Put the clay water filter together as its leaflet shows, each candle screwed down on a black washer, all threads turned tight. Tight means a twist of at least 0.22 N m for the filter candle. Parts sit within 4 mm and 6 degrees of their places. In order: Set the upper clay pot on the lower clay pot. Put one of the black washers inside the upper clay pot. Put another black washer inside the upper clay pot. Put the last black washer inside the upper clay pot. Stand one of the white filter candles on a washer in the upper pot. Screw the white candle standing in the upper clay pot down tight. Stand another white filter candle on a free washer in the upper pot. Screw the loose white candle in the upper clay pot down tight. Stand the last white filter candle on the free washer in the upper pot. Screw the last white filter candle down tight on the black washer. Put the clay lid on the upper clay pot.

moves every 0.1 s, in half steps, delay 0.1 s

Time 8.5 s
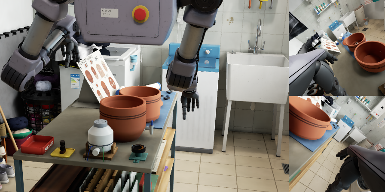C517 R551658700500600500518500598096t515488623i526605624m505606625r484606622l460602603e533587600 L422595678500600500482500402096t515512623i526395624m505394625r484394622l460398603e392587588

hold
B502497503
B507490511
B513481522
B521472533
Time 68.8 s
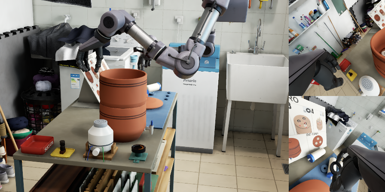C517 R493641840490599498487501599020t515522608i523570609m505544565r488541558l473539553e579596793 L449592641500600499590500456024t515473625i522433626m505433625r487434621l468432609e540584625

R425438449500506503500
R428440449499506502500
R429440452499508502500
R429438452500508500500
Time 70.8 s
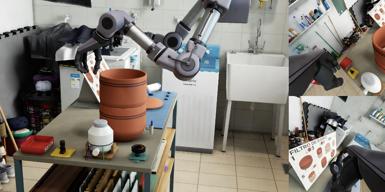C517 R455606804487599500501500600020t515522608i523570609m505544565r488541558l473539553e537583758 L448592632500600500589500455024t515473625i522433626m505433625r487434621l468432609e539584614

B493550491
B493555490
B492560490
B491564489
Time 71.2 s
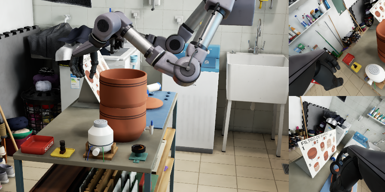C517 R458606787486599500504500600020t515522608i523570609m505544565r488541558l473539553e538583742 L447592615500600500588500453024t515473625i522433626m505433625r487434621l468432609e537584598

B491568488
B491570488
B491570488
B491570488
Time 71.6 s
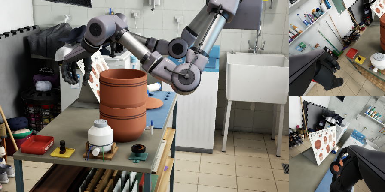C517 R462606758487599500508501600020t515522608i523570609m505544565r488541558l473539553e540583708 L443592587500600499586500449024t515473625i522433626m505433625r487434621l468432609e533584563

B491569488
B491566489
B492566489
B492561490
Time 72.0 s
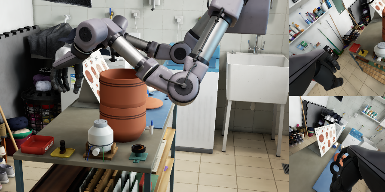C517 R464606732487599501511501599020t515522608i523570609m505544565r488541558l473539553e540583680 L440592562500600499584499446024t515473625i522433626m505433625r487434621l468432609e528584536

B493556490
B493550491
B494544492
B495537494
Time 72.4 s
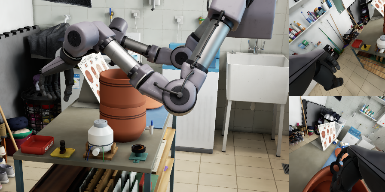C517 R465606713487599501514500599020t515522608i523570609m505544565r488541558l473539553e540583658 L436592544500600499583500444024t515473625i522433626m505433625r487434621l468432609e524584515

B496529495
B497522496
B498514498
hold
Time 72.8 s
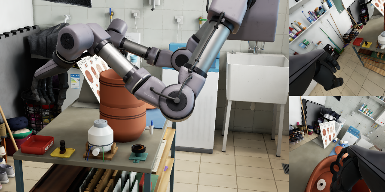C517 R465606705487599502515500599020t515522608i523570609m505544565r488541558l473539553e540583650 L434592536500600499582500443024t515473625i522433626m505433625r487434621l468432609e522584507

hold
hold
hold
hold
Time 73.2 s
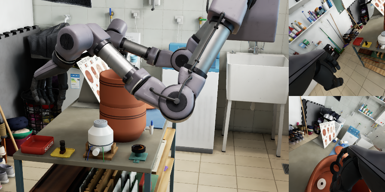C517 R465606705487599502515500599020t515522608i523570609m505544565r488541558l473539553e540583649 L434592536500600500582500443024t515473625i522433626m505433625r487434621l468432609e522584505

hold
R501534496500496500500
R501568493498494499500
R503586490500492497500
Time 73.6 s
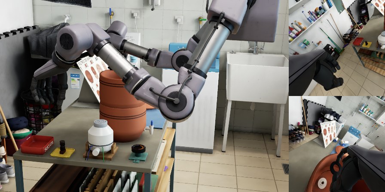C517 R465613704487599501513501599020t515522608i523570609m505544565r488541558l473539553e542585648 L434592535500600499582500443024t515473625i522433626m505433625r487434621l468432609e522584505

R499582492501490498500
R501588493
R502586497
R502582501
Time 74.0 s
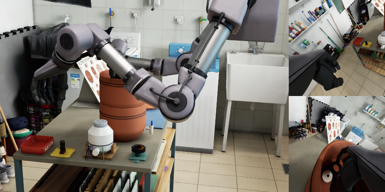C517 R465632703488599501508500600020t515522608i523570609m505544565r488541558l473539553e545587647 L434592535500600499582500443024t515473625i522433626m505433625r487434621l468432609e522584505

R500574500
R500554500
R500532500
R500520500
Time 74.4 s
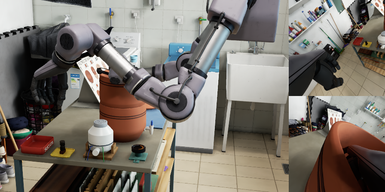C517 R465644703488599501508500600020t515522608i523570609m505544565r488541558l473539553e545587648 L434592535500600499582500443024t515473625i522433626m505433625r487434621l468432609e522584505

R500516500t500503500i500497500m500501500r500501499l500501499
R500510500t500501500i500499500m500501500r500501500l500501500
Rt500499500i500500499m500499500r500499500l500499500
R501504498i500501500m500499500r500499501l500499501
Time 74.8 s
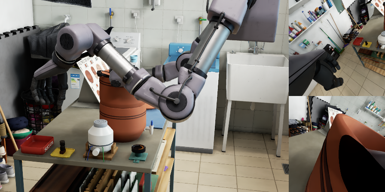C517 R465646703487599500508501600021t515522608i523571610m505544565r488542558l472539552e545587648 L434592535500600500582500443024t515473625i522433626m505433625r487434621l468432609e522584505

Rt500499500i500501500
Rt500499500i500501500
hold
hold
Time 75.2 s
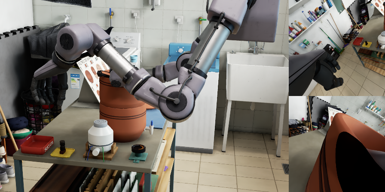C517 R465646703487599500508501600022t515520608i523572609m505543565r488541558l473538553e545587648 L434592535500600500582500443024t515473625i522433626m505433625r487434621l468432609e522584505

R500490500m500500501
R500472500m500500505r500499504l500499503
R500446500i500501500m500500506r500499505l500499505
R500422500m500500506r500499505
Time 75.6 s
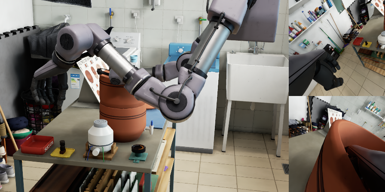C517 R465640703488599501508500600023t515520608i523572609m505543569r489540562l473538556e546587648 L434592535500600500582500443024t515473625i522433626m505433625r487434621l468432609e522584505

R500410500m500500505r500500504l500500503
R497402500
R499402502l500500501
R500400500
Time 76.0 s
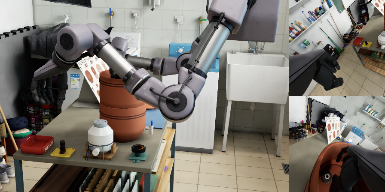C517 R465620703488599501508500600023t515520608i523573609m505543574r489540566l473538559e544586647 L434592535500600500582500443024t515473625i522433626m505433625r487434621l468432609e522584505

R500410500
R498424499
R500448500
R500476500
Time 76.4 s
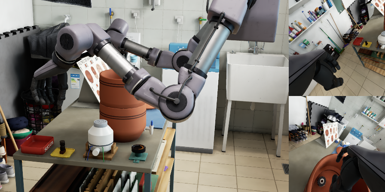C517 R465603703488599501508500600023t515520608i523573609m505543574r489540566l473537559e540584647 L434592535500600500582500443024t515473625i522433626m505433625r487434621l468432609e522584505

hold
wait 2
Rt500499502i500501503m500500502
Rt500494509i501509511m500502514
Rt500483515i502521515m500514535
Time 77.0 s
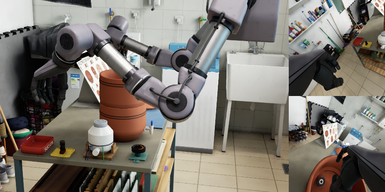C517 R466603703488599501508500600023t515520608i523574610m505543574r489540566l473537559e540584647 L434592535500600499582500443024t515473625i522433626m505433625r487434621l468432609e522584505

Rt500475513i502527511m500545546
Rt500475505i502521503m500553533
Rm500545513
Rm500524501
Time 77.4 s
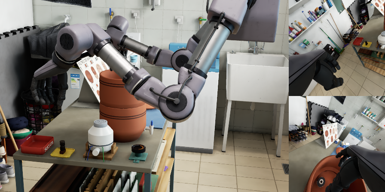C517 R466603703488599501508500600091t515491624i526604625m505591625r489540566l473537559e540584647 L434592535500600500582500443024t515473625i522433626m505433625r487434621l468432609e522584505

hold
hold
Lt500502500i500498500m500501499
Lt499511502i501488503m500511492r500506497l500502500
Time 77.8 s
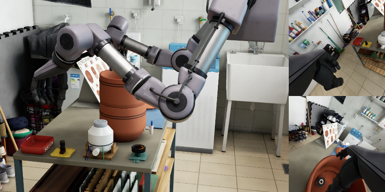C517 R466603703488599501508500600096t515488623i526606624m505606625r489540566l473537559e540584647 L434592535500600500582500443025t515473625i522433626m505434625r487434621l468432609e522584505

Lt499524502i502474502m500521475r502521483l503515494
Lt500532499i503468499m500520460r502525465l505526479
Lt501528496i502476496m500510462r501517453l505525462
Lm500502477r500505466l502512462
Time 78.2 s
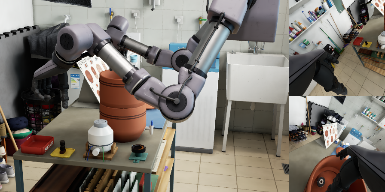C517 R466603703488599501508500600096t515488623i526606624m505607625r489540566l473537559e540584647 L434592535500600500582500443062t515505625i525399626m505457584r489461583l473460585e522584505

Lr500501486l500503475
Lm500500497r500499495l500501492
Ll500500496
B500499500
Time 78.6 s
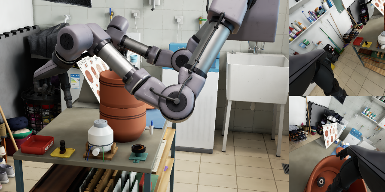C517 R466603703488599501508500600096t515488623i526606624m505607625r489540566l473537559e540584647 L434592535500600499582500443071t515512623i526395625m505457575r489460567l473463562e522584505

B500496501
B500490502
B500483502
B500477503
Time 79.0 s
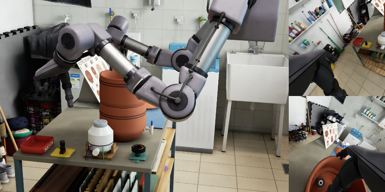C517 R466603706488599501508500600096t515488623i526606624m505607625r489540566l473537559e541584651 L436592538500600499582500443071t515512623i526395625m505457574r489460566l473462560e523584509

B500471504
B500465506
B500459507
B500454507
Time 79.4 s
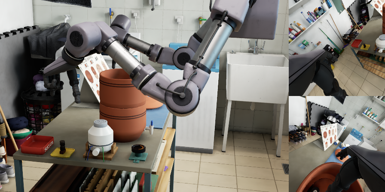C517 R468603718488599500506500600096t515488623i526606624m505607625r489540566l473537559e543584664 L440592550500600500583500445071t515512623i526395624m505457574r489460566l473462560e528584522

B500449508
B500444509
B501441509
B501437509
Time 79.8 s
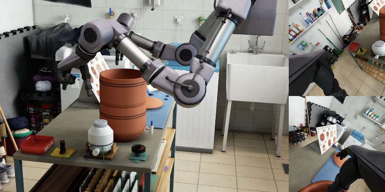C517 R470603737488599500504500600096t515488623i526606624m505607625r489540566l473537559e547584686 L447592569500600500585500447071t515512623i526395625m505457574r489460566l473462560e535584543

B500433510
B500430511
B501429511
B501428511
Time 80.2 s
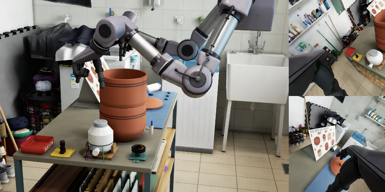C517 R472603763488599500501500600096t515488623i526606624m505607625r489540566l473537559e551584713 L454592594500600500586500449071t515512623i526395624m505457574r489460566l473462560e544584570

B500427511
B500425512
B501426512
B501427511
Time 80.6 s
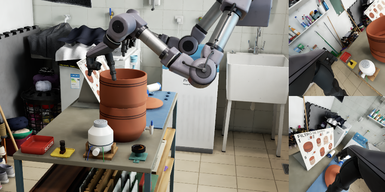C517 R474603787488599500498500600096t515488623i526606624m505607625r489540566l473537559e553584736 L461593617500600500588500452071t515512623i526395624m505457574r489460566l473462560e550584593

R498500499 B500428511
B500430511
B501432511
B501434510
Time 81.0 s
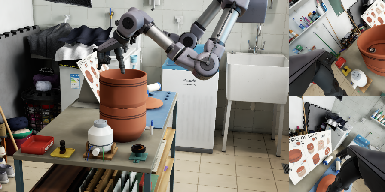C517 R475603815488599499494500600096t515488623i526606624m505607625r489540566l473537559e556583771 L468592645500600499589500455071t515512623i526395624m505457574r489460566l473462560e559584628

B500437510
B500442509
B500445509
B500450507
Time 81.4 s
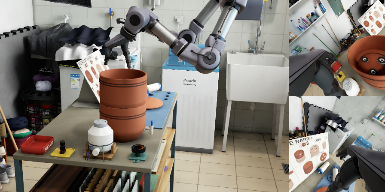C517 R475603835488599499491500600096t515488623i526606624m505607625r489540566l473537559e557583790 L472592665500600500591500458071t515512623i526395624m505457574r489460566l473462560e563584647

B500456507
B500461506
B500466505
B500472504
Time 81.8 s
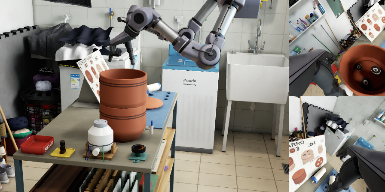C517 R474603852488599499489500599096t515488623i526606624m505607625r489540566l473537559e558583812 L475593682500600500591500460071t515512623i526395624m505457574r489460566l473462560e567584669

B500478504
B500484503
B500491501
hold
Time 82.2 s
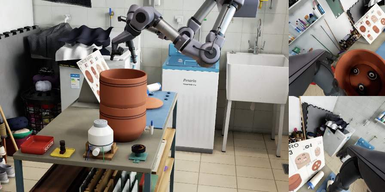C517 R474603858488599498488500599096t515488623i526606624m505607625r489540566l473537559e558584818 L477593688500600500592500460071t515512623i526395624m505457574r489460566l473462560e568584675

hold
hold
hold
R514524508t500503501i499494501m500496500
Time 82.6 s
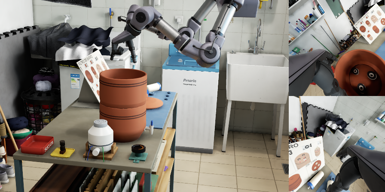C517 R474603858488599498488500599096t515488623i526606624m505607625r489540566l473537559e558584819 L476592688500600500592500460071t515512623i526395624m505457574r489460566l473462560e568584676

R528550517t500506501i499490501m500493500
R541574525500494500500t500509501i499489501m500490500
R546584529500486500500t500510500i499490500m500490500
R552588534500480500500t500510500i500495500m500490500
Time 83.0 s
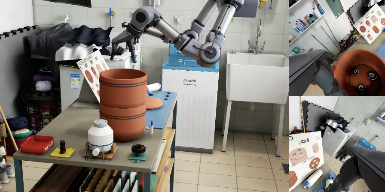C517 R481617863488599498484500599082t515498624i525593626m505596625r489540566l473537559e569590823 L476592688500600500592500460071t515512623i526395624m505457574r489460566l473462560e568584676

R554586535501478498500t500505500i500496500m500495500
R553584536502476497500t500505500i500497500m500495500
R554584538502476497500t500505500m500498500
R556580539504474498500t500502500i500499500
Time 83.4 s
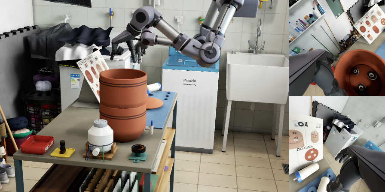C517 R493635871491600497467500594068t515505624i524588625m505589625r489540566l473537559e586596831 L477592688500600500592500460071t515512623i526395624m505457574r489460566l473462560e568584676

R558578540504472498500t500502500i500499500m500499500
R559578541502472497500t500500501
R561578545504472495500t500500501m500499500
R561574545504470495500t500499500
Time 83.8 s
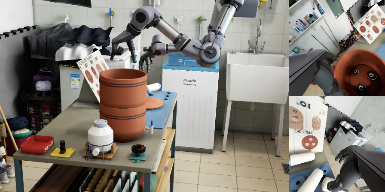C517 R504650879493600498450499587067t515506625i524587625m505588625r489540566l473537559e598598838 L477592688500600500592500460071t515512623i526395624m505457574r489460566l473462560e568584676

R559568544502470494500t500500499
R553558542502472494500
R541546535502476494500
R525528520
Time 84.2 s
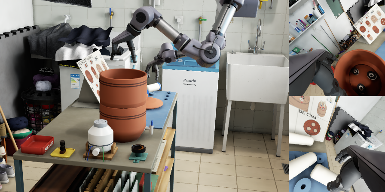C517 R517665889499600499431500572066t515506624i524587625m505588625r489540566l473537559e611595849 L477592688500600500592500460071t515512623i526395624m505457574r489460566l473462560e568584676

R509510507500496500500
R500500500
hold
hold
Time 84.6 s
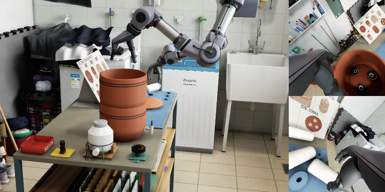C517 R518667890499600499430500571067t515506624i524587625m505588625r489540566l473537559e611595850 L477592688500600500592500460071t515512623i526395624m505457574r489460566l473462560e568584676

hold
R500524500
R498546499
R500552497
R500546497t500503500i500498500m500498500
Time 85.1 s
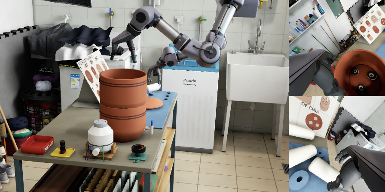C517 R518673889499600499430500571067t515506624i524587625m505588625r489540566l473537559e608596848 L477592688500600499592500460071t515512623i526395624m505457574r489460566l473462560e568584676

R501536498t500506500i500495500m500495500
R500526500t500509500i499492500m500492500
R500512500t500511500i499490500m500490500
Rt500511500i499490500m500489500
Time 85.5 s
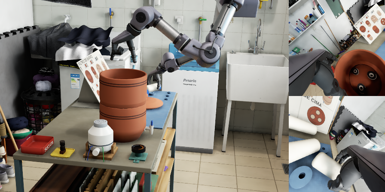C517 R518680889499600499430500571053t515513624i524580625m505581625r489540566l473537559e605596846 L477592688500600500592500460071t515512623i526395624m505457574r489460566l473462560e568584676

Rt500506500i499490500m500489500
Ri500497499m500498499
Rt502522496i499492498m500493497r500500498l500500498
Rt503537490i499486497m500487495r500500497
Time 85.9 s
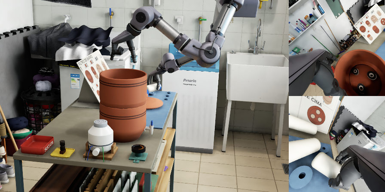C517 R518680889499600499430500571046t515515625i523575625m505576625r489540566l473537559e605596846 L476592688500600500592500460071t515512623i526395624m505457574r489460566l473462560e568584676

R500500503t504538488i499482496m500484495r500500497l500500497
Rt504539487i498479495m500480494r500500497
Rt504538487i498478495r500500497l500500498
Rr500500497l500500498
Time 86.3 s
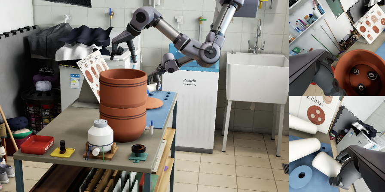C517 R518680889499600499430500571043t515518624i523576625m505576625r489540561l473538556e605596847 L476592688500600500592500460071t515512623i526395624m505457574r489460566l473462560e568584676

Rr500501497l500500498
hold
Rr500501498l500501498
hold
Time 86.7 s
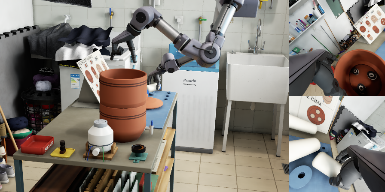C517 R518680889499600499430500571043t515518624i523576625m505576625r488541558l473538553e605596847 L477592688500600500592500460071t515512623i526395624m505457574r489460566l473462560e568584676

R500498500 L499500502t500493502i500506501
R500480500r500501499l500501499 L492498517t500489502i499509501
R497458498496500499500 L485498532t500487501i499511501
R489438481485494496500 L482498542t500488500i499510500
R479428456475488496500r500501499l500501499 L481498544500502500500t500490500i499510500
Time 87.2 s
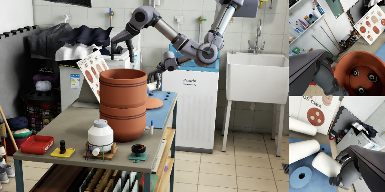C517 R518674889500600497430502571043t514518624i523576626m505576625r488542556l472539552e608596849 L475592693500600500592500460053t515500625i525407626m505457574r489460566l473462560e564585684

R471430434470486497500 L479496547500506497500t500495500i500505500
R466434420468486498500 L476494553501510496500t501483499i499517499m500500497r500500497l500500498
R461438416470486499500 L475492554502510494500t500499500i500502500m500499500r500501500l500500499
R460440412470486499500 L477492556504510495500m500500501r500500501l500500501
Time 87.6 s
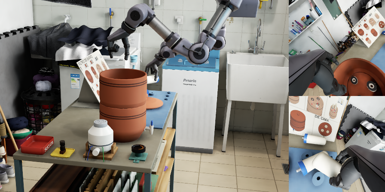C517 R512660873503597476423517562043t514518624i523576626m505576625r488543556l472540551e608596849 L470591703502600500590498456032t516486624i523422625m505457573r489460565l473462559e556585698

R460444412470488499500 L476492557504512495500l500500501
R458446411469488501500 L477492556502512494500
R458450411469488501500 L478490554502512494500
R456450410469488501500 L478490557505512494500
